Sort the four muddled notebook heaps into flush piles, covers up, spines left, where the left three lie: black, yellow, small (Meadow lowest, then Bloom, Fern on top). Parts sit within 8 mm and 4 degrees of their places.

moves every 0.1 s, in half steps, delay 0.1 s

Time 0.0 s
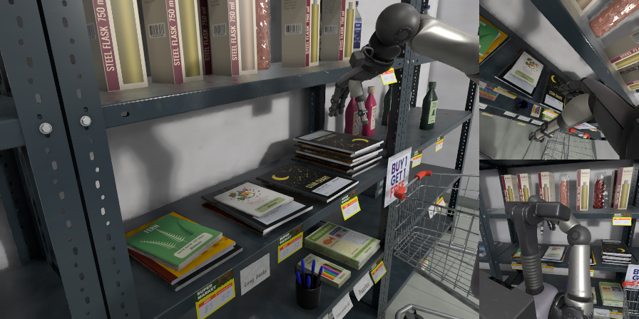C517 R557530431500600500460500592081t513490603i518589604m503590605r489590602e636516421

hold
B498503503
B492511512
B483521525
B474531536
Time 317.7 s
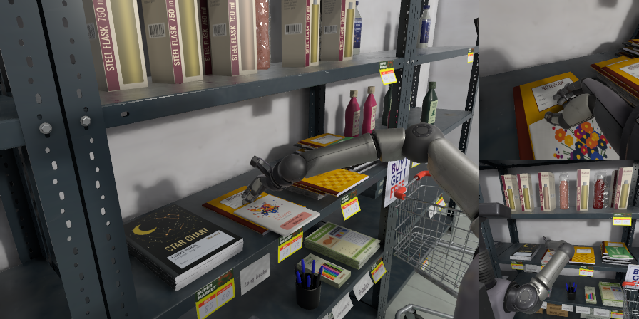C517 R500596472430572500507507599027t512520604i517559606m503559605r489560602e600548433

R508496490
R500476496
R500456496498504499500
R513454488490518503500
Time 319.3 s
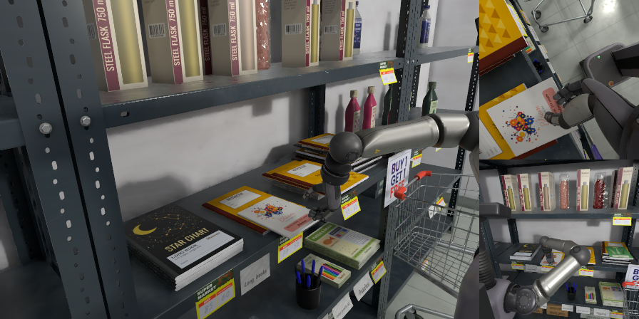C517 R542590447435555553552583479027t512520604i517559606m503559605r489559602e629542431

R515544489
R501552496497506503500
R498552499
R498536499
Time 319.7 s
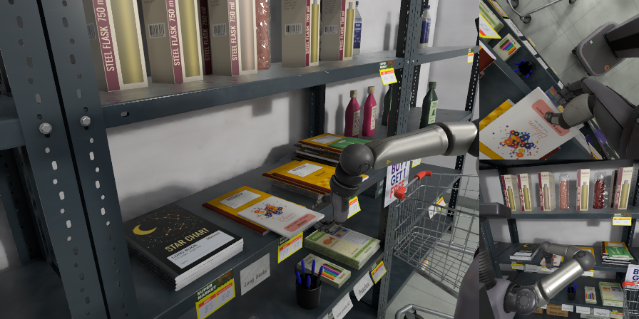C517 R546598445440553560537585463027t512520604i517559606m503559605r489559602e634546432

hold
hold
hold
R490500505
R481500512500502500500
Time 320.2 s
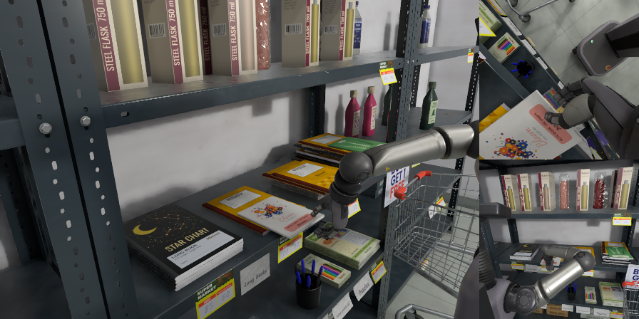C517 R546601445440553560537585463027t512520604i517559606m503559605r489559602e633547432

R469500520
R466498523501504498500
R468498522
R475498516502502501500
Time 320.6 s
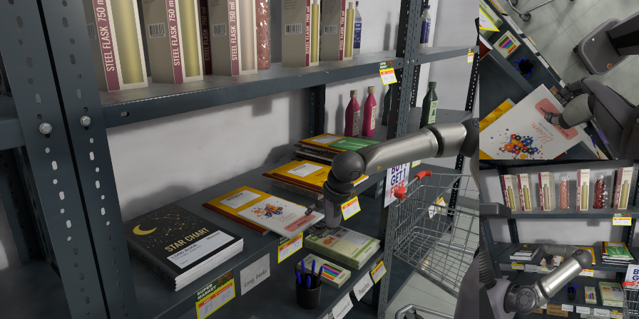C517 R542602448441553560537585462027t512520604i517559606m503559605r489559602e629546433

R487492506512500513500
R499486497525500524500
R509478493541500539500
R511472487552500549500
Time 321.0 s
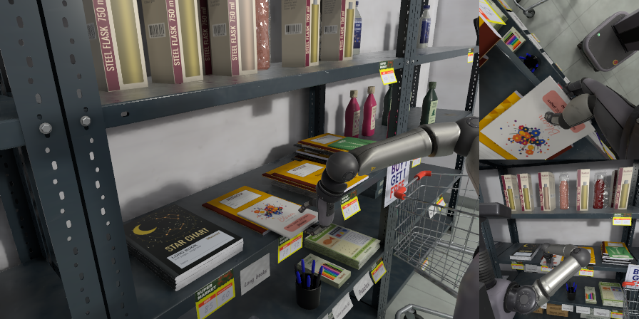C517 R539600450438546564532589467027t512520604i517559606m503559605r489559602e628545433

R509470486549500551500
R506474485541498543500t500503501i500495500m500496500r500496500
R504482491526498527500i500494500m500495500r500495500
Rt500504501i500493500m500495500r500495500
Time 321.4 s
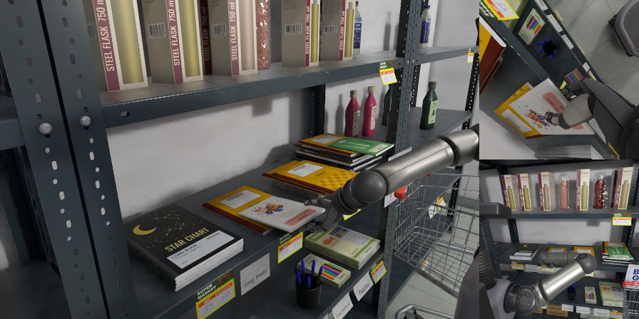C517 R541596449431513572509599491027t512520604i517559606m503559605r489559602e636549433

Rt500505500i500499500m500494500r500495500
Rt500506500m500494500r500495500
Rt500506500m500497500r500495500
Rt500506499m500500499r500495500
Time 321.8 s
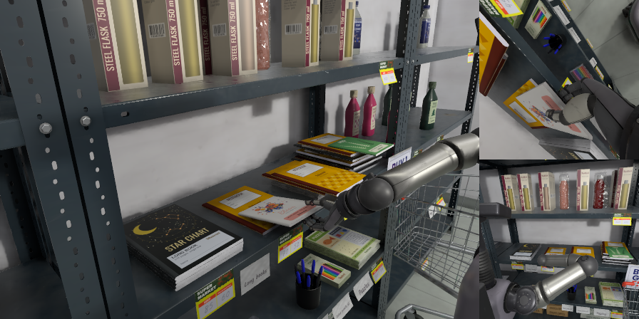C517 R541594448430501572501600500016t513525605i517555606m503553606r489552602e638551433

Rt500506499r500495500
Rt500506500r501500500
Rt500504500m500501500r500501500
Rt501506497i500494498m500498499r500497499
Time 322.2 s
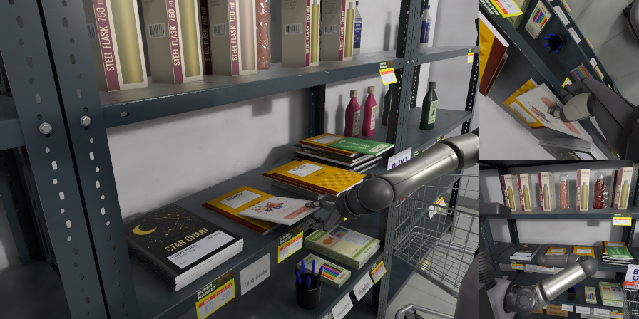C517 R541594448430501572501600500010t513531605i517555606m503552605r489549603e638551433

Rt501513494i500489497m500495499r500496498
Rt502519490i500486495m500493497r501495498
Ri500490496m500495498
Rm501495498
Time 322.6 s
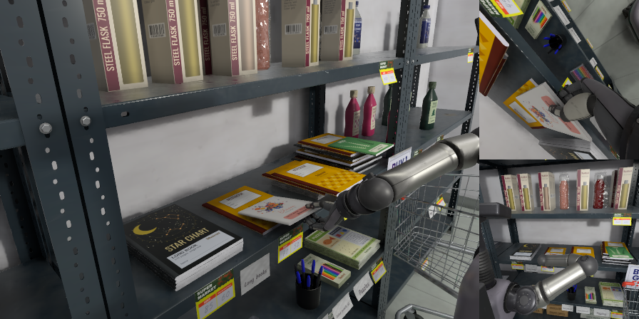C517 R541594448430501572501600500003t513535603i518550605m503551605r489550602e638551433

Ri499490497
hold
Rt502517492
R499494497501502503500
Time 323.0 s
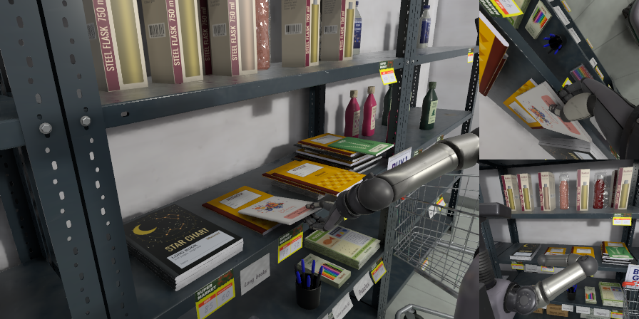C517 R541594448430501572501600500003t513535603i518551605m504551604r490550602e638551433

R499472497507500509500
R501448496513500516500
R504426495520500520500
R504420495524500522500
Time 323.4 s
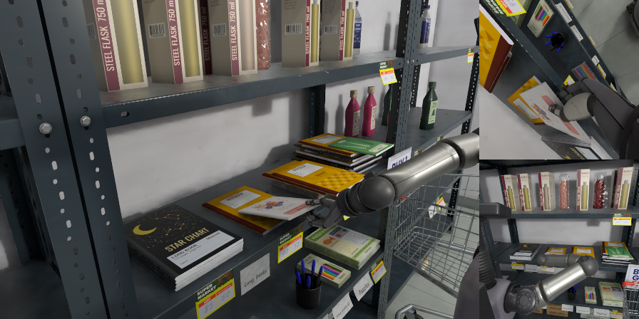C517 R541590448430496572497600503003t514535603i517551605m504550604r490549602e639551432

R501440496517500517500
R500468496
hold
hold
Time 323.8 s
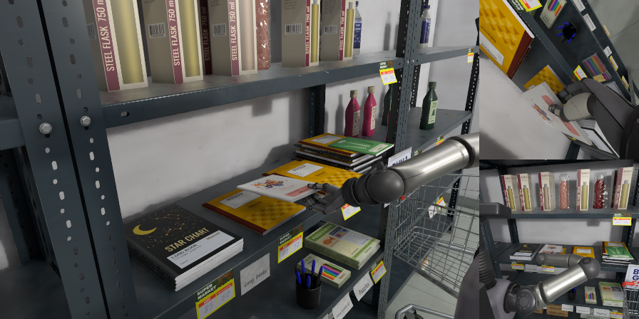C517 R542579448431482571487598513003t514534603i517551605m504550604r490549602e642551431

hold
R460498487502500501500
R421498472
R379500453t501518492r500498499
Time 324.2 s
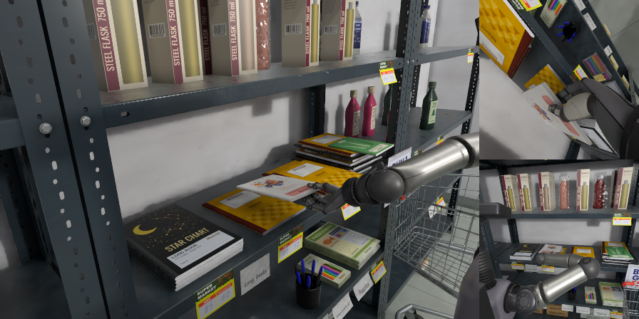C517 R541579447432481571487598513003t514534603i517551605m504550604r490549602e640550431

R365500439
R371500428
R384498422499498502500
R397498416
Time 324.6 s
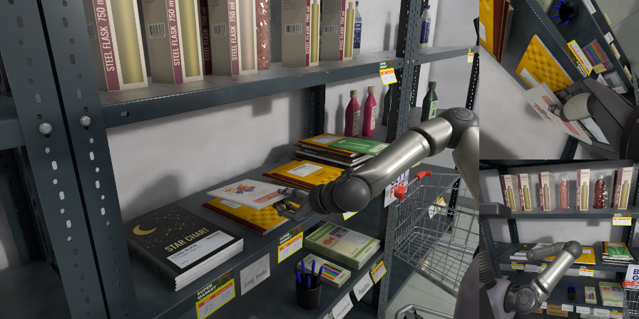C517 R522579441432481571487598514003t514534604i517550605m504550604r490549602e613538430

R403498410
R404498396
R409498383
R421498385502498501500
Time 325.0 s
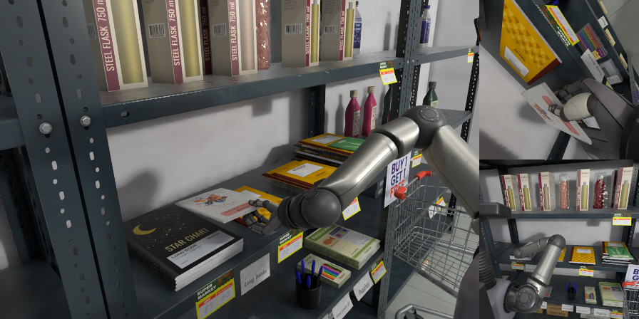C517 R504579427431481570487598513003t514534604i517550605m504550604r490549602e591536422

R439502400500498500500
R464514435492498493500i500490496r500499500
R483528470484498485500
R494538493480498480500
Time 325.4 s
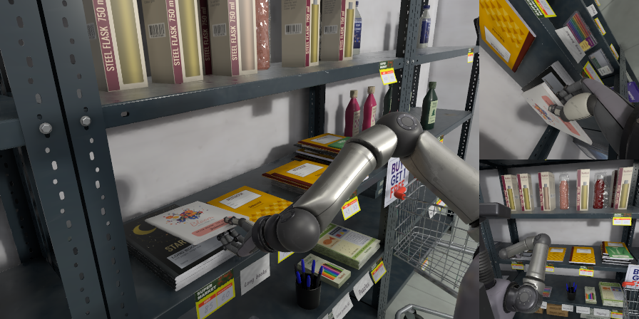C517 R490580407431483570488599512003t514534604i517550605m504550604r490549602e576537412

R497542503480498480500
R497528501486500486500
R500514500492500493500t501514494i499493498m500496499
Rt500505498i500498499m500499499r500499500
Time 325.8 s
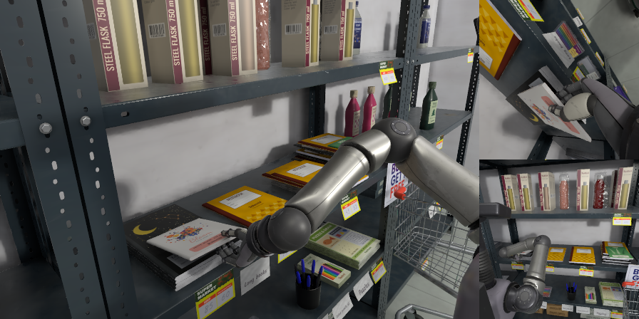C517 R489587407429499571499600501003t513534604i518550604m504550604r489550602e574540414

Rt500499500i500501500m500501500r500500499
Rt500498500i500502500m500502500r500502500
Rt500497500i500503500m500503500r500503500
Rt500496500i500504500m500504500r500504500
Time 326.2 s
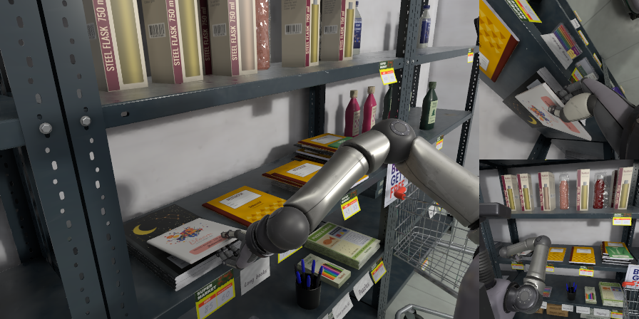C517 R489588407429501571500600499007t513532604i518552605m504552605r489551602e574540414

Rt500489500i500509500m500508500r500508500
Rt500489500i500510500
Rt500492501i500507501
Rt500496501i500502501m500502501
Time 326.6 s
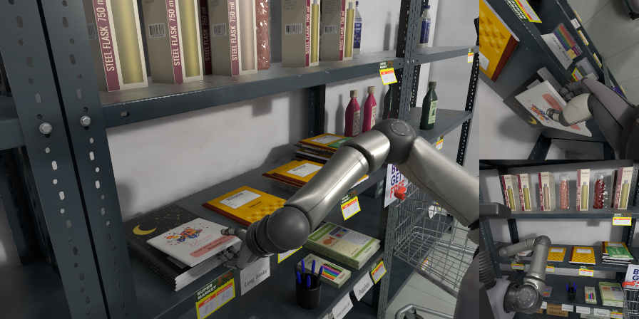C517 R489588407429501571500600499023t513524604i518560605m504559605r489559603e574540414

Ri500497500r500500499
R500500500t500499500i500496500m499501500
R500500500499500497500
R498504499494500493500m500499500
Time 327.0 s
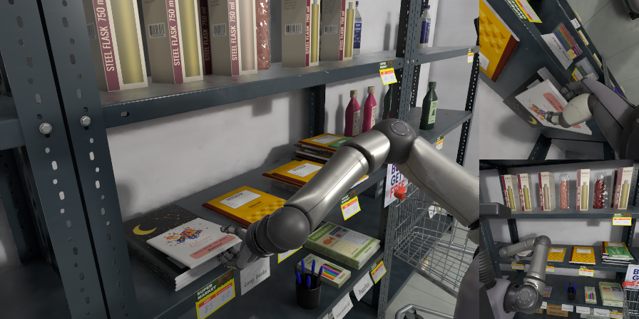C517 R489588407429500571500600499029t513520605i518561605m504562606r489560602e574540414

R497506501487500484500i500498500m500497500
R495512502474500473500
R493516506465500463500
R491520507458500459500
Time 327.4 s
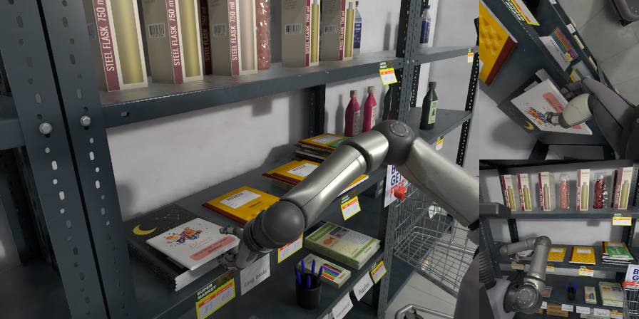C517 R488589407430511571508599492028t513520604i518560606m503560605r489560602e574541415

R491520507457500456500
R492518505463500463500i500499499
R495514502472498472500
R501508498484498485500
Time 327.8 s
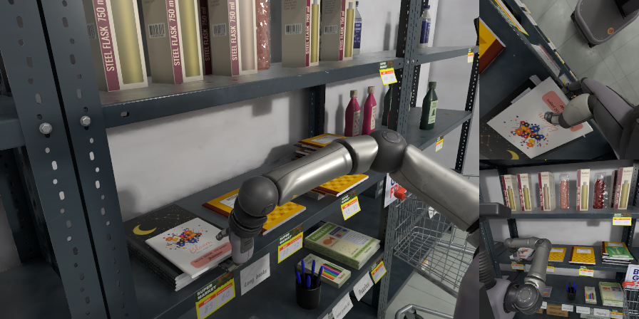C517 R487593408436541565529591471027t513520604i518559606m503559605r489560602e571546416

R507502492494500493500i500501500
R514500486
R520498480
R527498474
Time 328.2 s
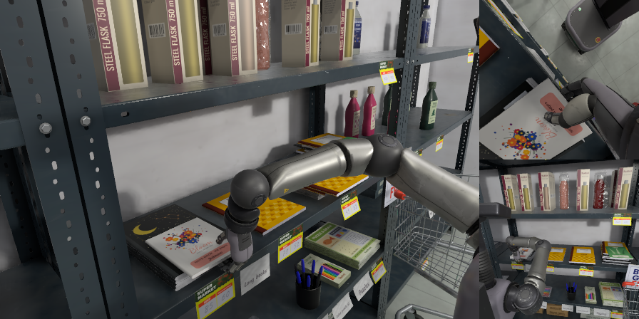C517 R487595408440553560538585462027t513520604i518558605m503559605r489560602e570548416

R530492466
R526462448508500507500
R520430430515500516500
R501404428521500523500
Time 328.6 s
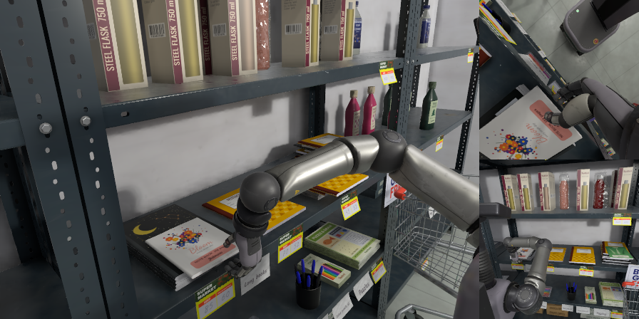C517 R492594402440552561537585463027t513520604i518559605m503559605r489560602e572545416

R486402441523500524500
R483428466517500517500
hold
hold
